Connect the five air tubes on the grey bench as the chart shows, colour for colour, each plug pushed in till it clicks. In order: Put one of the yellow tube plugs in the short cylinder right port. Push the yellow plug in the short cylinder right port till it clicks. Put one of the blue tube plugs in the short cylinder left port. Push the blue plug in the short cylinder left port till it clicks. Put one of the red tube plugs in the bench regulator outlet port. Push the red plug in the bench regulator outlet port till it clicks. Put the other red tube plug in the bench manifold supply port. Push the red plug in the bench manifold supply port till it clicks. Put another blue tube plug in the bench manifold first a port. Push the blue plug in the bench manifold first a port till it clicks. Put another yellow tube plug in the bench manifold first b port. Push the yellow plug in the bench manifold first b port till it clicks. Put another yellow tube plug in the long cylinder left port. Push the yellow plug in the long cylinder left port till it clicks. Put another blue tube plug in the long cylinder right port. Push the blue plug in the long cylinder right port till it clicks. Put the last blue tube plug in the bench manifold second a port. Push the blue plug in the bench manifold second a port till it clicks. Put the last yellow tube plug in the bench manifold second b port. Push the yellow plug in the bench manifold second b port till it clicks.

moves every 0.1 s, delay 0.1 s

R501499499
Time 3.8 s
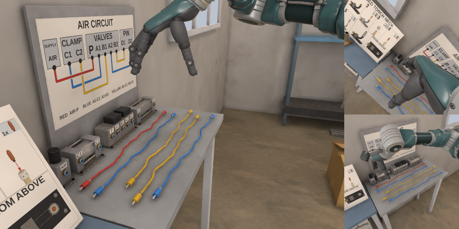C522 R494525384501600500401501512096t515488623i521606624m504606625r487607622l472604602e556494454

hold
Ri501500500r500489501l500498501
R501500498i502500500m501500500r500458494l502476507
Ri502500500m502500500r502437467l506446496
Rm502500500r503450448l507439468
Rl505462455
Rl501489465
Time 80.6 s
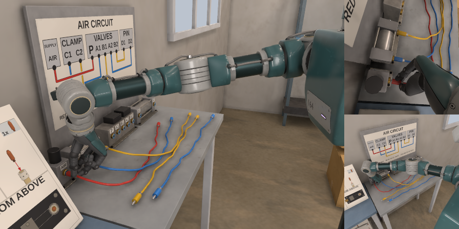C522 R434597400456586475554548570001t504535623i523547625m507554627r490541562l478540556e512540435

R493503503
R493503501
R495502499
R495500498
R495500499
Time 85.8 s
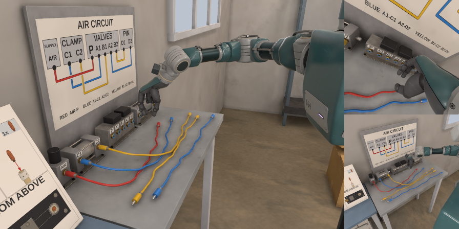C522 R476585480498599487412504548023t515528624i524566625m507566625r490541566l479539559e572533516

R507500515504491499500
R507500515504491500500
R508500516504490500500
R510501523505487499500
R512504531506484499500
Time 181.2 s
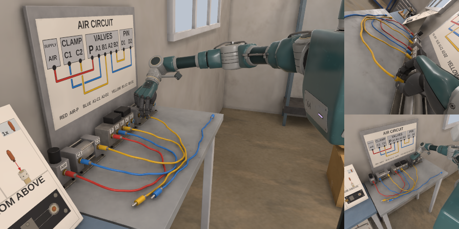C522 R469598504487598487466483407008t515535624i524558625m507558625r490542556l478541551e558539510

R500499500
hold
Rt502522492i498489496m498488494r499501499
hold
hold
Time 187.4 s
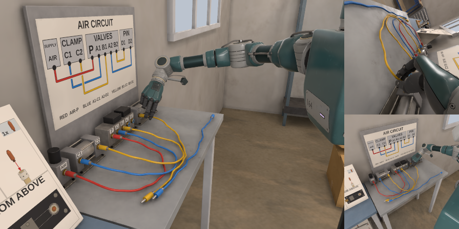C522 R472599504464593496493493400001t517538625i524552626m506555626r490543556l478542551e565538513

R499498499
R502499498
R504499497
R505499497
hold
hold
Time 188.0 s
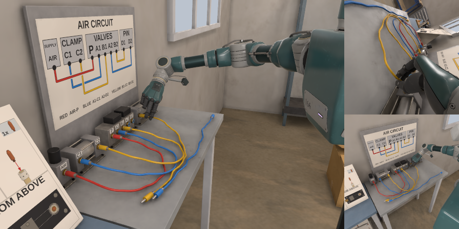C522 R472599503463593496493493400000t516538625i524552626m505554626r490543556l478542551e568537514

R502499498t501516493i498494497m500492495r499499502l500499501
R501499499t499502498i499505499m501503498r500498506l501498505
Rt499492500i500512500m501510499r500499506l501497506
R502497498t499491500i500511499m501511499r500498507l501498506
R506489498t499490501i500509500r500499505
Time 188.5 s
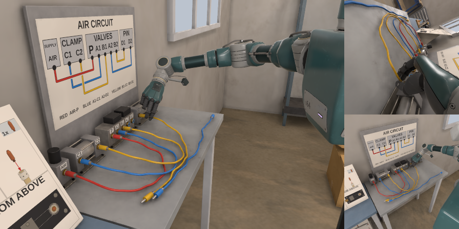C522 R473599503463593496493493400011t516534624i524560625m506560625r490541562l479539556e568537514

R511481499500501500500t499497500i500502500m500501500r500499503
R519477500499507499500t500499500i500501500m500500501r500500502l500500502
R524476502498513498500r500500501
R526480504498517498500m500501500
R526486505498518498500
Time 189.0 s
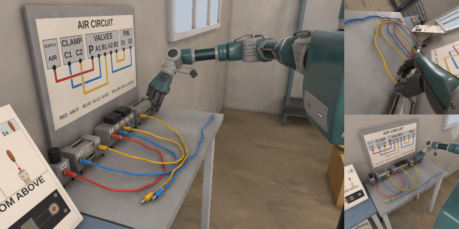C522 R481588505464593499480492402022t515528624i524565625m507565626r490540566l478539560e578533518

R525492505497518497500
R524496506497518497500
R523498506497519497500
R523498506497519498500
R522497505497519498500
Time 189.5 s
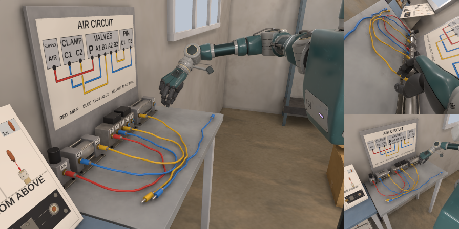C522 R494585509470595506447489416022t515528624i524566625m507566625r490540566l478539560e597527520

R521498506497518497500
R520498506498518497500
R520499505498519497500e525493496
R521499505497519497500e524494495
R520499506497518497500
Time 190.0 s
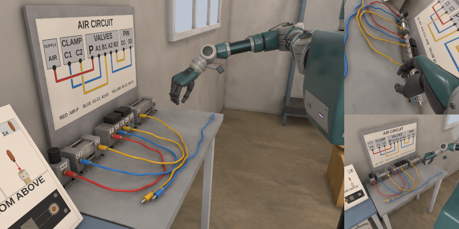C522 R505585513478597510421488440022t515528624i524566625m507566625r490540566l478539560e612521518

R520500506498518497500
R520502505498519497500
R520502506498519498500
R520503506497519498500
R520504506497519497500
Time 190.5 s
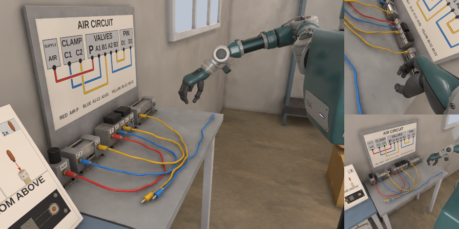C522 R516586517487598511405490471022t515528624i524566625m507566625r490540566l478539560e623516515

R520504506498519497500
R520504507498519497500
R522505507497519497500
R523506508497519497500e513493493
R524507508498519497500e513496493
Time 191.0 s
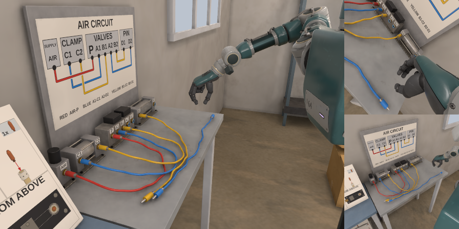C522 R529589522497600508400496509022t515528624i524566625m507566625r490540566l478539560e631508510

R525509508498518498500e512497493
R525511508498517498500e511498494
R522511507498513498500
R516510505499508499500
R509506502
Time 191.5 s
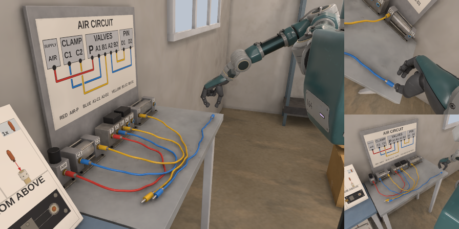C522 R541595527502600504406500534022t515528624i524566625m507566625r490540566l478539560e636507507

R503502500
R500500499500500499500
hold
hold
hold
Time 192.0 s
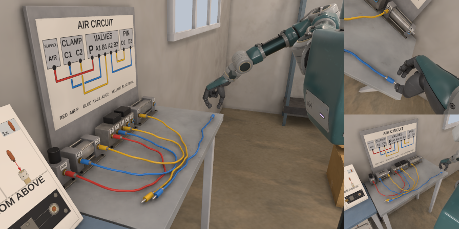C522 R542596527502600504406501535022t515528624i524566625m507566625r490540566l478539560e636507507

hold
R499500498
hold
R499500499
R499500499
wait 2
R499505495
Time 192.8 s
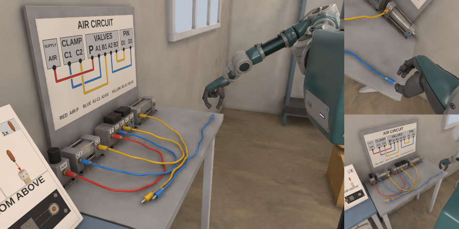C522 R541596527502600504406501535022t515528624i524566625m507566625r490540566l478539560e636507507

R497510492500499500500
R497514493
R499516496
R500516497
R500513498
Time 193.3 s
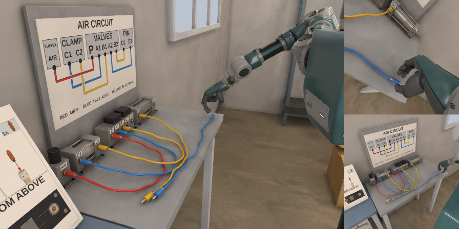C522 R540601525502600504406501534022t515528624i524566625m507566625r490540566l478539560e634510509

R500510499
R500508499
R500506499
hold
R501503499i500501501
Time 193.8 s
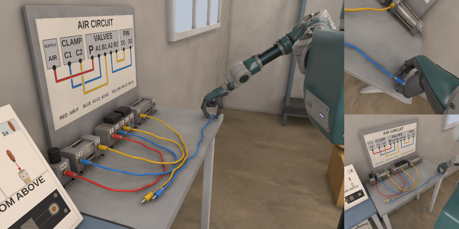C522 R540606525502600504406501534022t515528624i524565625m507566625r490540566l478539560e632512510

hold
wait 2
R501502499t500503500i500499501m500497500
Rt500505500i500497501m500495500
Ri500496500
Rt500504500i500494500m500495500
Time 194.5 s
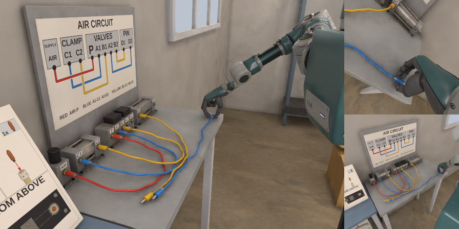C522 R540606525501600504406500534016t515532624i523563626m507562625r490540566l478539560e632512510

Rt500504500i500494500m500495500
Rt500499500i500494500m500495500
Rt500502499i500498499m500499499
Rt501511497i499495498m499496498r500500499l500501499
Rt502521493i498492496m499493496r500500497l501500497
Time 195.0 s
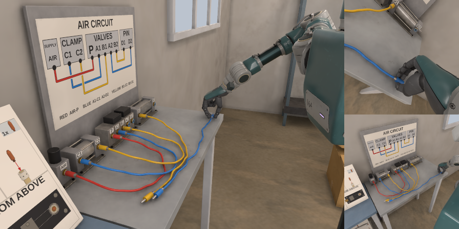C522 R540606525501600504406500534012t515532624i524559626m507558625r490540566l478539560e632512510

Rt503525490i498488495m499489495l501500497
Rr500500497l501501497
R502502499r500500497l501501497
R502501499t502522491r500500497
R501494499r500500497l500500498
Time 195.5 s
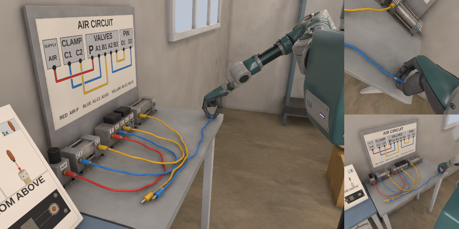C522 R540606525502600504406500534008t515535624i524559625m506558625r490540562l479540555e632512510

R499485499500499499500
R490480501501492499500m499488494r500501497l500500498e496491500
R481481503501485498500e486493505
R476487504501482497500
R475493505501481497500r499501498l500501499
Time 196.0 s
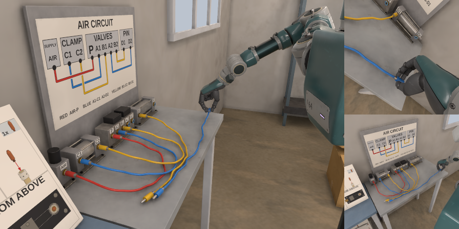C522 R535599526503600505402502520008t515535624i524558625m506558625r490541558l479540553e631509511

R476497504501480498500
R478498504502480498500
R479499503502480498500r500502499l500501499
R480499503501480498500
R481499503501480498500
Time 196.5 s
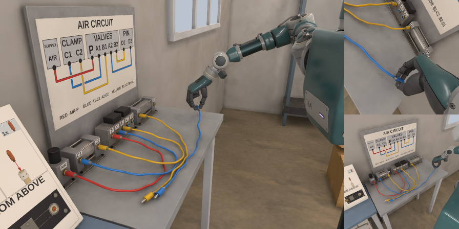C522 R522598529505599510401506485008t515535624i524558625m506558625r490543556l478542551e620514516

R481499504502480498500
R481499504502481498500
R482498503501481498500
R482498503501481498500
R482498504502481498500
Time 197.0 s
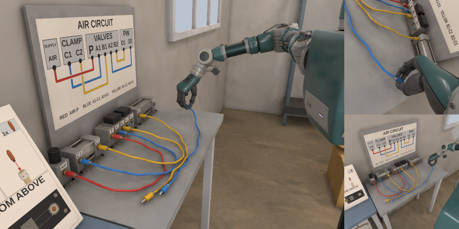C522 R512597532505599514413511451008t515535624i524558625m506558625r490543556l478542551e608522519

R482499504502480497500
R482499504502480497500
R480499504502481498500
R480498505502481498500
R479498505502481498500
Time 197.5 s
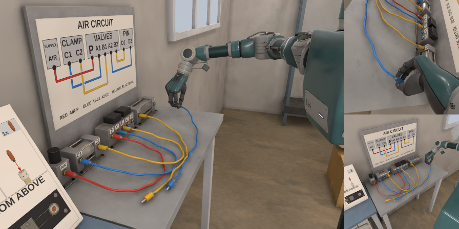C522 R501597535502598519437516424008t515535624i524558625m506558625r490543556l478542551e591530520

R477499505502481497500
R475500505502482497500
R475500504501484498500e448504485
R480500502501490499500e459502486
R485499501
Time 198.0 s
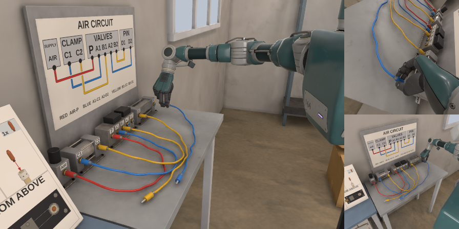C522 R487597538500598522466521408008t515535624i524558625m506558625r490543556l478542551e564536513

R494500500
R499499499
hold
R501499498
hold
R501499498500499500500
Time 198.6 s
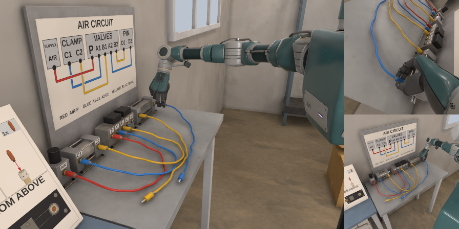C522 R485598538500597523466521408008t515535624i524558625m506558625r490543556l478542551e561536512

hold
hold
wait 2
R498500499500500499500
R495501499
R495501499
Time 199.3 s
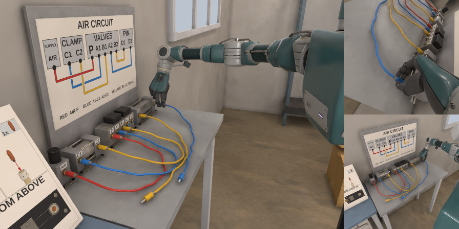C522 R484598539500597522467521408008t515535624i524558625m506558625r490543556l478542551e559536511

R498500499i497487495
R500499499500500500500
R500498499
hold
R499499499
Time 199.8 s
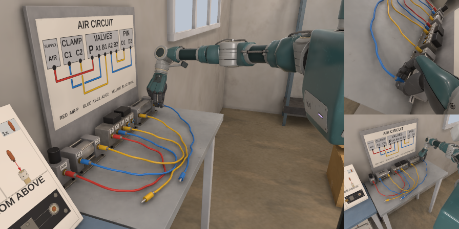C522 R482598539501598522467521408008t515535624i523559625m506558625r490543556l478542551e555537509

hold
R500499498
hold
hold
R501499498
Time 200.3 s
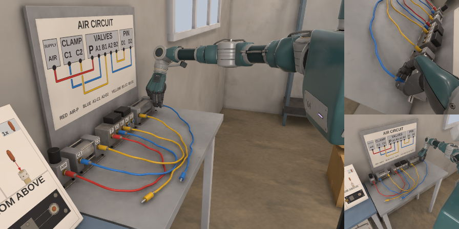C522 R481598539501598522467521408008t515535624i523559625m506558625r490543556l478542551e553536508

hold
hold
R500498499t501522491
R498498500
R497498500
R497499500t500517494i499490497m500491496
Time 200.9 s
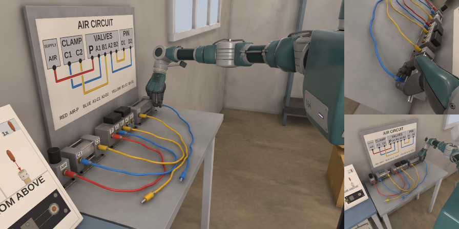C522 R481598540501598522467521408008t515535624i523559625m506558625r490543556l478542551e550536506

Rt500506498i500497499m500497499
Rt500499500i499500500m500501500
Rt499499500i499501500
Rt499498500i499502500m499501500
Rt499498500m500502500
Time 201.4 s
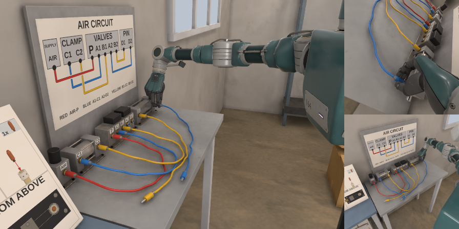C522 R480598540501598522467521408012t516534624i523560626m506560625r490543556l478542551e549536505

Rt500496500i500504500m500504500
Ri500503500
Rt500498500i501502500r500499502l500499501
Rm500501500r500498506l501498505
R503499497500499500500m500501500r500498504l500498504
